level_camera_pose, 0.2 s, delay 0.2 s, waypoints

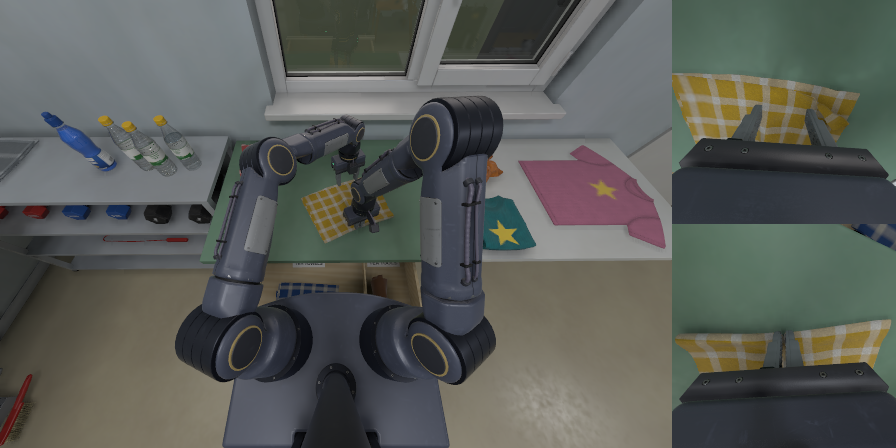R 80 708 399, -2 100 5, -92 0 -40, 5. L 42 663 574, 0 100 0, 91 0 40, 60. Base. Head 0 60. Camera 1482, 0 87 50, 100 0 0
R520677350498600505408500460005 L511666394500600500591500540060 B500500500 E500500

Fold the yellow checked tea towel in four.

R520678349499600504408500460002 B499500500 E500499
